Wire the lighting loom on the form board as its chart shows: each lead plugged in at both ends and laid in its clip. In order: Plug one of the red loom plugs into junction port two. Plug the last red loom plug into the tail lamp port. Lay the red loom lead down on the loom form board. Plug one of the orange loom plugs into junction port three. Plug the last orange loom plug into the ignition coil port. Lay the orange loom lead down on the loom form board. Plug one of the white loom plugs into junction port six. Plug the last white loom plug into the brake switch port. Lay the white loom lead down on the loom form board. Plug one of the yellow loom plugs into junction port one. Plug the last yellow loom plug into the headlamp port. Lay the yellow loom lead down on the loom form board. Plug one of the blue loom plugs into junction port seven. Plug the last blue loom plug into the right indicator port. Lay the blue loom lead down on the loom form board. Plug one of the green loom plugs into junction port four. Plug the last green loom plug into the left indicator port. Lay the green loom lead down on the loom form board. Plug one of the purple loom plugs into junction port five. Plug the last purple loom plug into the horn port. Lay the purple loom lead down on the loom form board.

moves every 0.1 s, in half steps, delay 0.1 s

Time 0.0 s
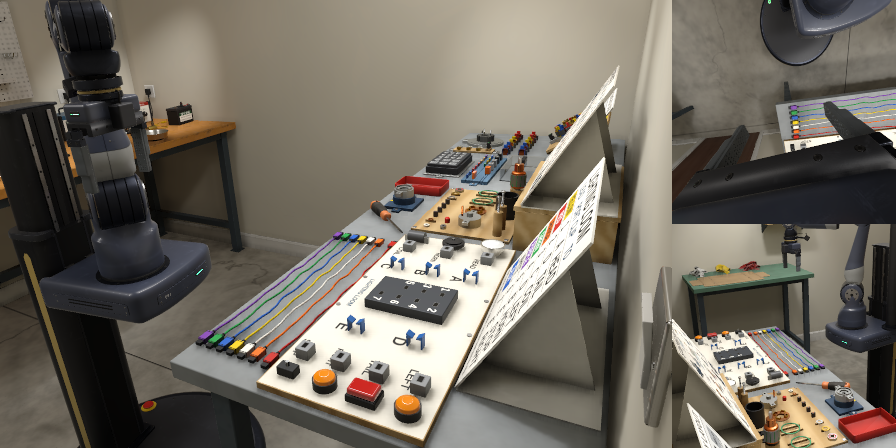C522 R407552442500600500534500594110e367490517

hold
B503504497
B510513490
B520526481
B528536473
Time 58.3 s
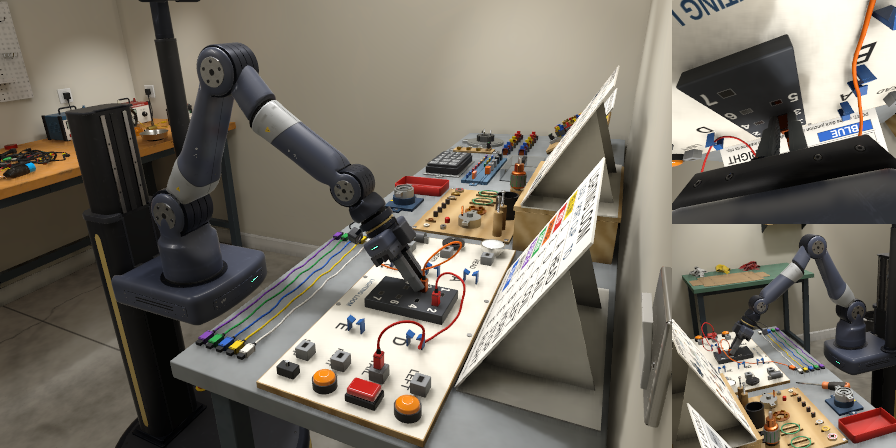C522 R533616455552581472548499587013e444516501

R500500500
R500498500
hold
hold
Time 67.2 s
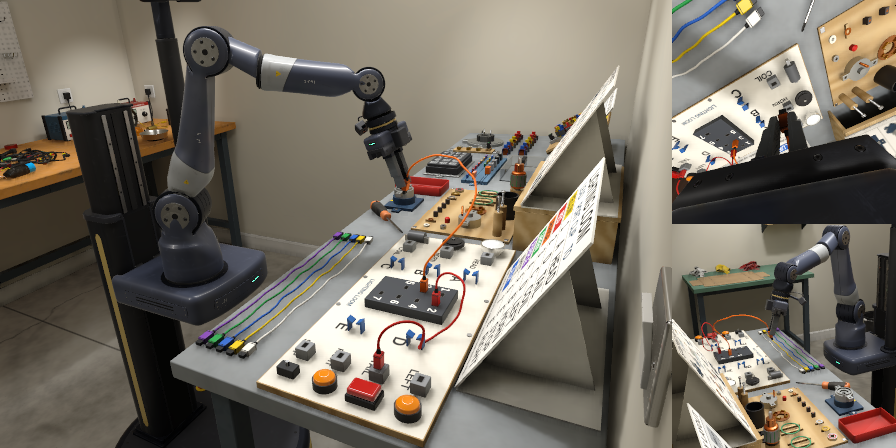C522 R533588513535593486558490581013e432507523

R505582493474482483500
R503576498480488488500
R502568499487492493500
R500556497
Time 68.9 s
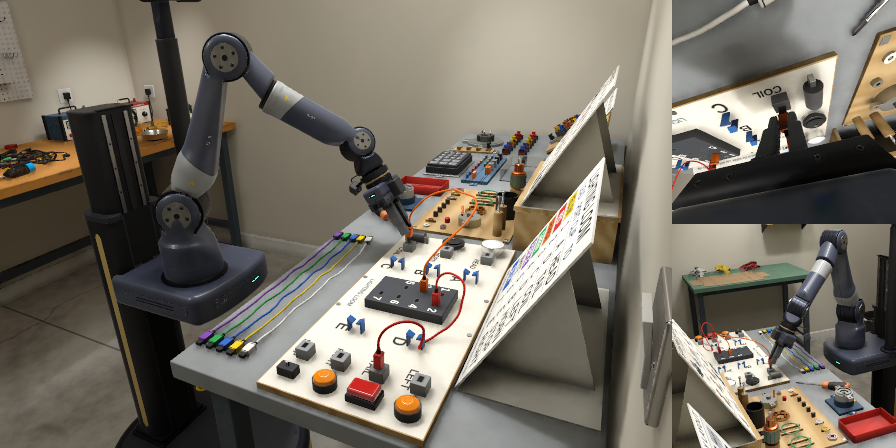C522 R534613513546585475548499588013e440511525

R499514498
R499516498
R499512498
hold
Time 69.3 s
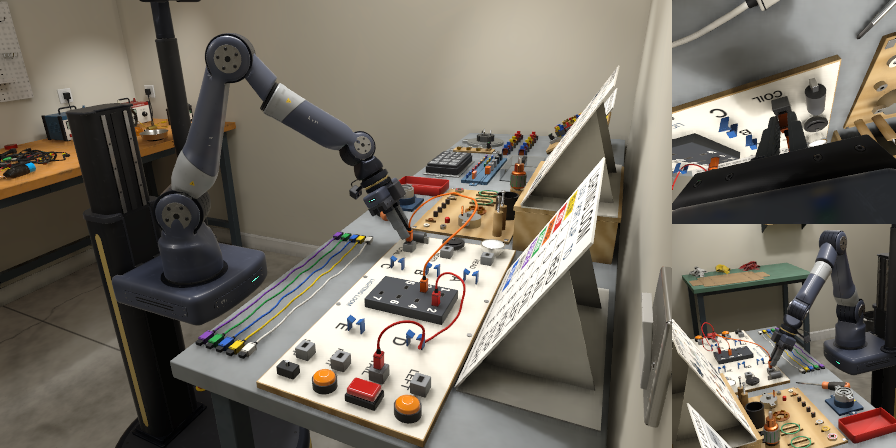C522 R534615513547585475548499588013e442511525

R499508498
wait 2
R500512497
R500518497
R502520496
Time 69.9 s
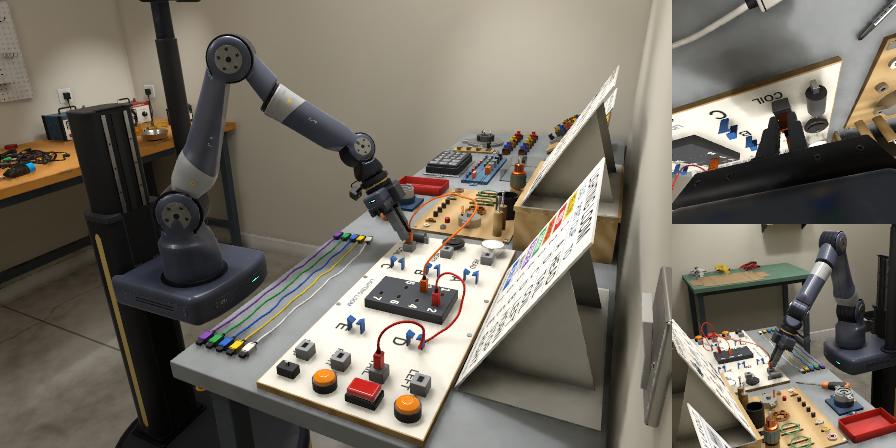C522 R534616513546585475548499588013e442511525

R502524496
hold
hold
R503524495
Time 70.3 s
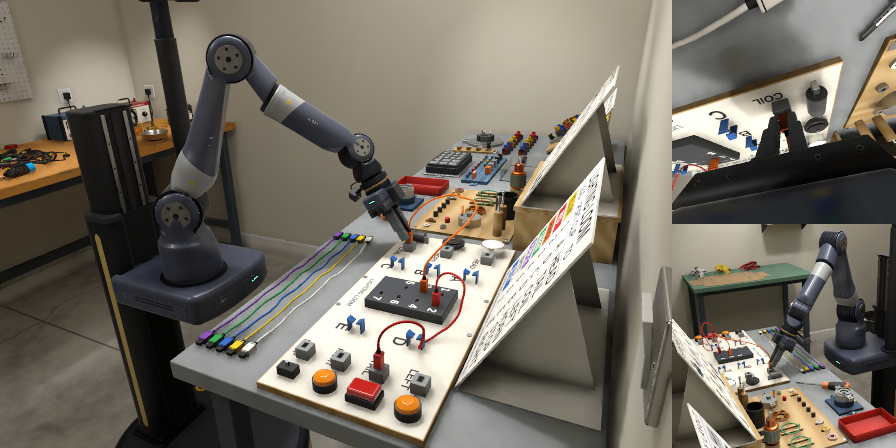C522 R534616513547584475548499588013e442512525

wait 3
R500514497
R499504498
R499500498
R499496498
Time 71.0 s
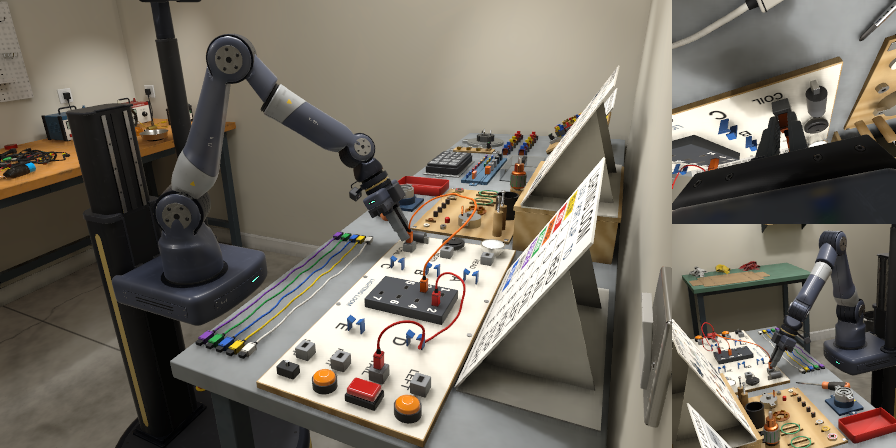C522 R534616513546585475548499588013e442512525

hold
hold
hold
hold
R499496498499500498510
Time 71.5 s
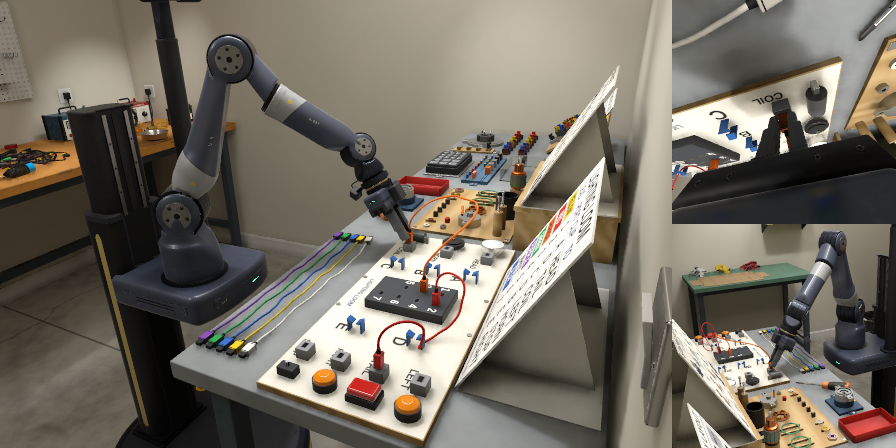C522 R534616513546585475548499588013e442512525

hold
hold
R497500500
R491486502
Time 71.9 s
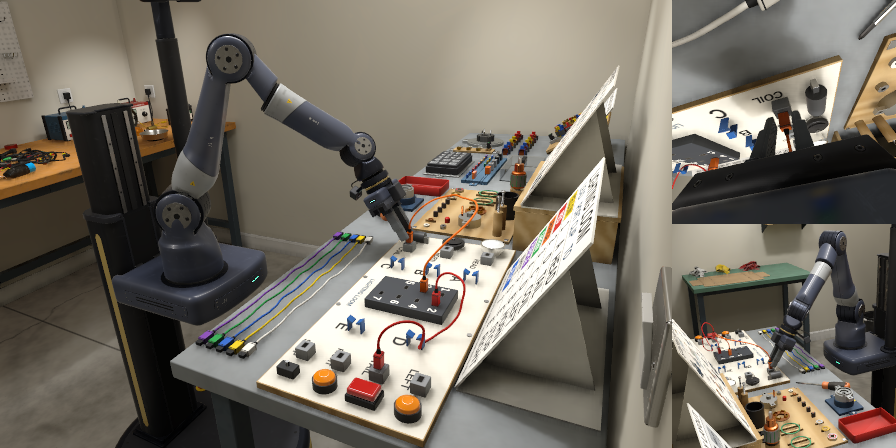C522 R534615513546585475548500588023e442511525

R479458509
R467432513504504499536
R463418511512512496500
R465416505518520494500
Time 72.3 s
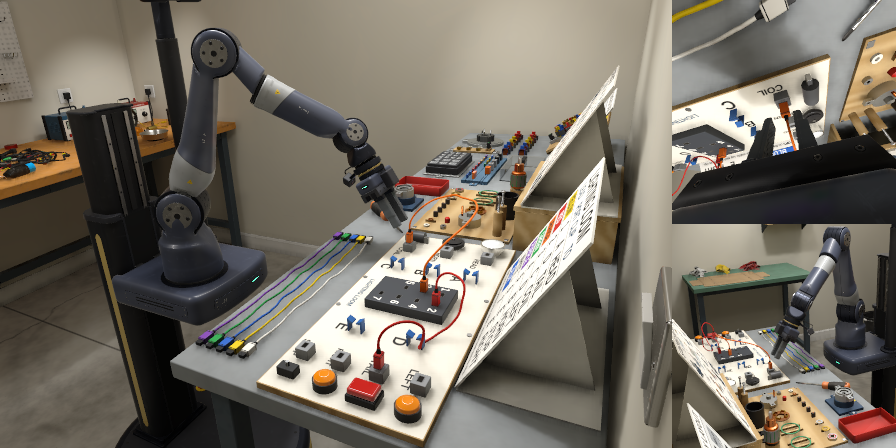C522 R530605515546585476550497586033e434508525

R472428497521524494500
R478440492523528494500
R483448488525528493500
R486448486525528493540
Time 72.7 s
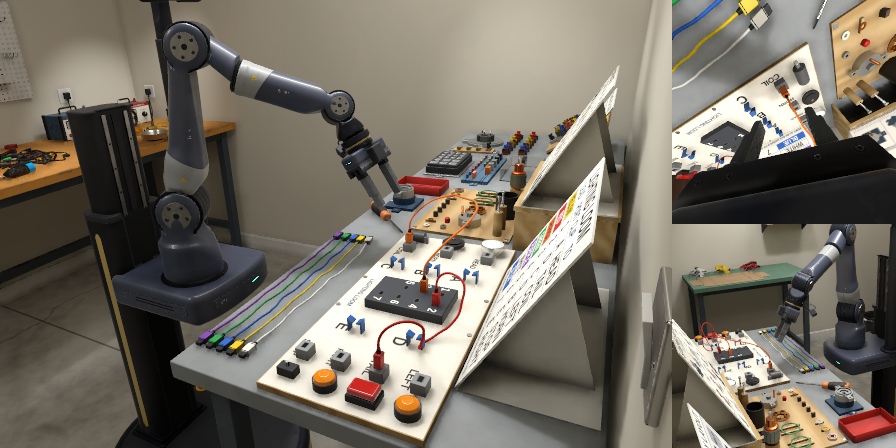C522 R524590514547586481565481574059e421504524

R491448482525528493540
R495450478524528491540
R500454474522528493538
R506454472522526493500
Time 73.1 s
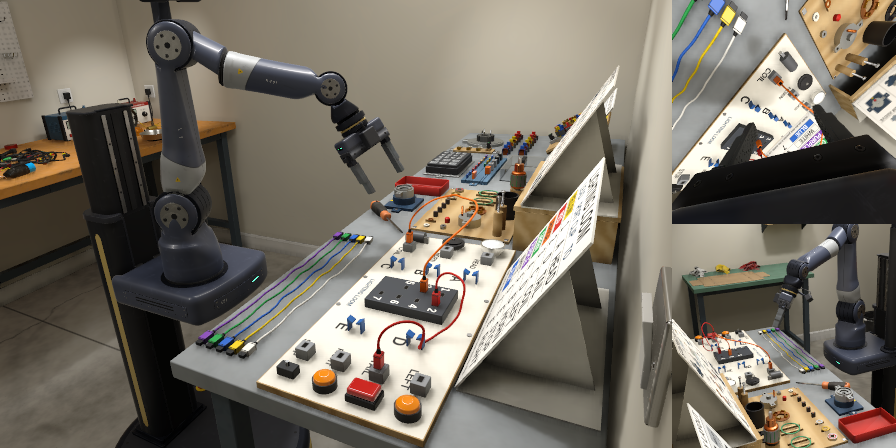C522 R522578509549587488578463551090e413503522

R511454469525526493500
R512456467525528493500
R514458466524528491500
R515456465524528491500
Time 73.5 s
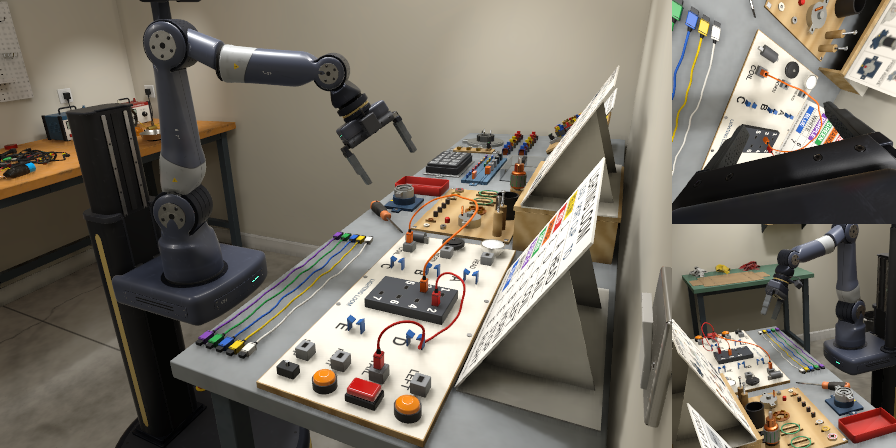C522 R525568503552585494583451526110e413503521

R514454463525528493500
R515456465522528493500
R514458466522526493500
R513464472521522494500
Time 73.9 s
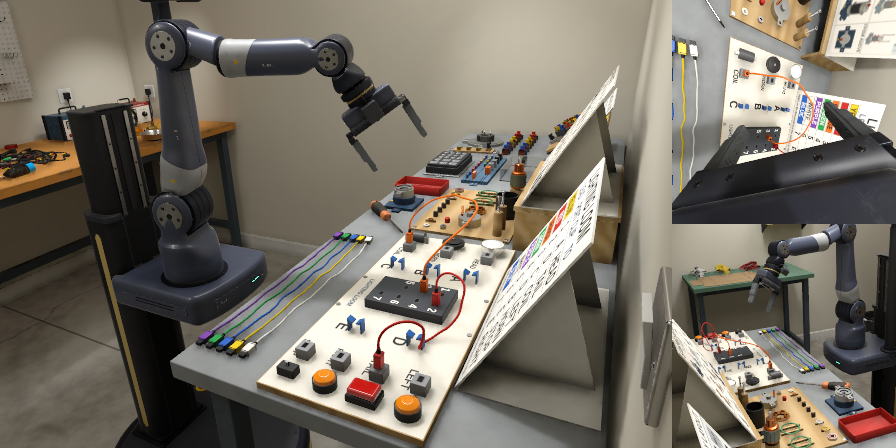C522 R529558495555583498583445499110e415503519

R510472477515518493500
R506480485509512495500
hold
R499496498
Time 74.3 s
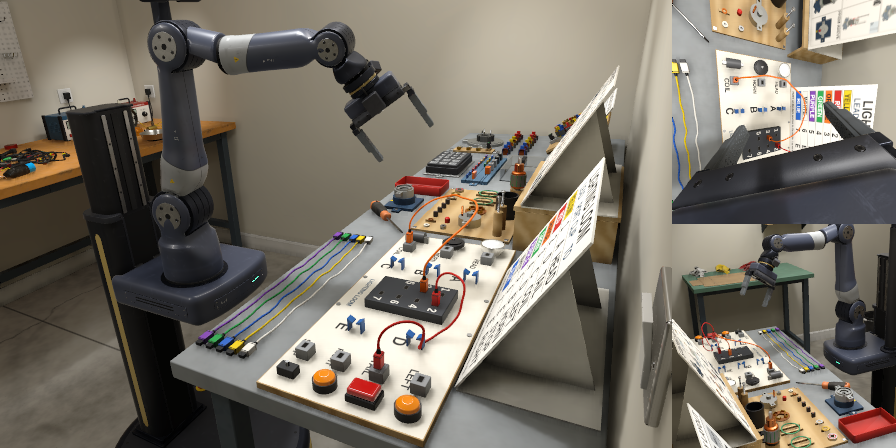C522 R530554492557582500581443487110e416503519

R497500500500500500500
hold
hold
R499498498
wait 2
R519500485501504502500
R542500469502506503500
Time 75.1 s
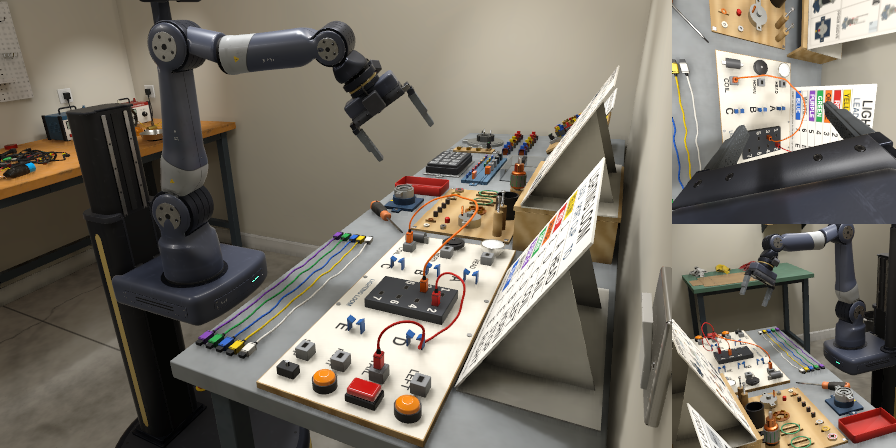C522 R530554492557582500581443487110e416503518

R559502456504508502500
R567500449504510502500
R572500446504510505500
R573500447504510505500
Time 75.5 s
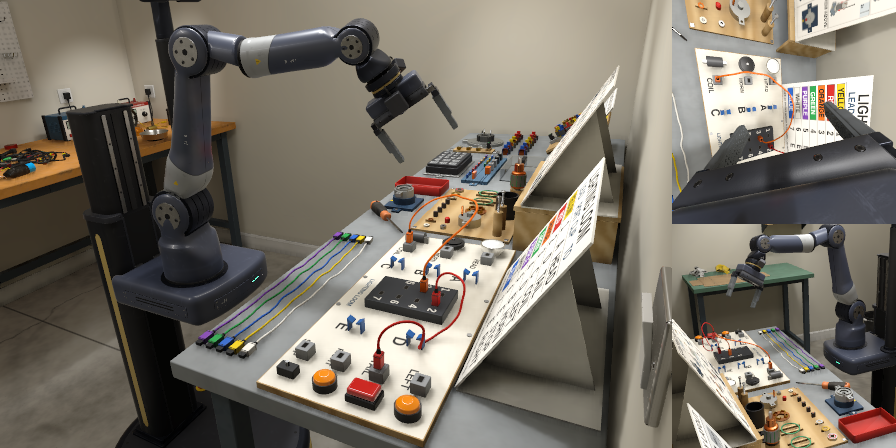C522 R544554482555584498582446480110e435509511

R567500449504510502500
R556498455503508500500
R545498464503506500500
R533498477
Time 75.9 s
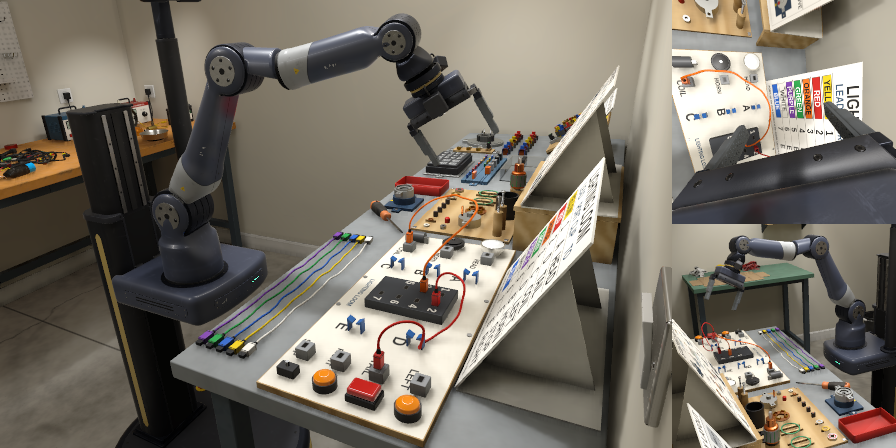C522 R557555472553585497582449474110e448517505

R516498488500502500500
hold
hold
hold
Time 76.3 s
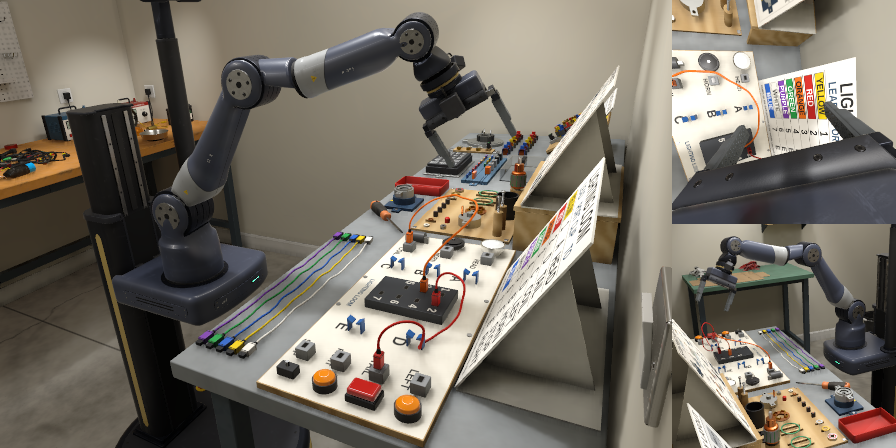C522 R562555469552585497581449472110e454522502

hold
R494516502507492499460
R489534506516484500460
R487548506522480503460
